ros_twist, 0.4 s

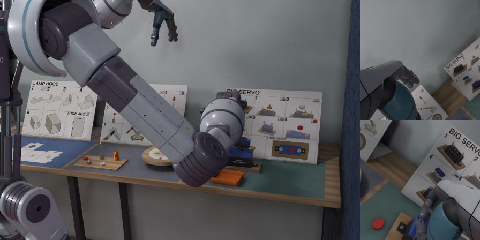R 673 -360 81, -1 -2 -100, 97 24 -2, 2, tips 24 41 133, 27 73 135, 9 55 87. L 636 -95 513, 0 0 -100, -100 0 0, 119, tips 21 14 152, 30 -130 154, 6 -130 154. Base. Camera -727 -1016 704, 80 51 -31, 52 -85 -5

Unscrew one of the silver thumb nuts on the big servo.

right_twist: {linear: {x: 0.003, y: 0.006, z: 0.000}, angular: {x: 0.01, y: 0.00, z: 1.56}}
right_gripper: {position: 0.000}
right_thumb: {thumb_x: 0.000, thumb_y: 0.000, thumb_z: 0.000}
right_index: {index_x: 0.000, index_y: 0.000, index_z: 0.000}
right_middle: {middle_x: 0.000, middle_y: 0.000, middle_z: 0.000}
left_twist: {linear: {x: 0.000, y: 0.000, z: 0.000}, angular: {x: 0.00, y: 0.00, z: 0.00}}
left_gripper: {position: 0.119}
left_thumb: {thumb_x: 0.000, thumb_y: 0.000, thumb_z: 0.000}
left_index: {index_x: 0.000, index_y: 0.000, index_z: 0.000}
left_middle: {middle_x: 0.000, middle_y: 0.000, middle_z: 0.000}
cmd_vel: {linear: {x: 0.000, y: 0.000}, angular: {z: 0.000}}
